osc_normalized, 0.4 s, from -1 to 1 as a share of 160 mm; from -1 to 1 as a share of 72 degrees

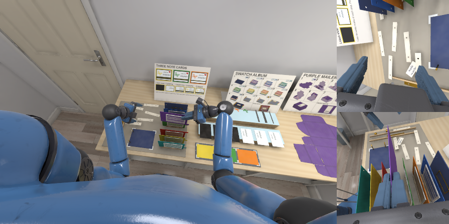R 472 0 241, -4 82 -57, 100 6 2, 5. L 465 287 207, 55 -16 -82, -79 23 -57, 94. Base. Head 11 57. Camera 98 14 860, 53 11 -84, 20 -98 0

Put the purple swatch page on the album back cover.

[0.021, 0.109, -0.003, 0.016, 0.193, -0.066, 1.00, 0.000, 0.000, 0.000, 0.000, 0.000, 0.000, -1.00, 0.000, 0.000, 0.000, 0.000, 0.000]
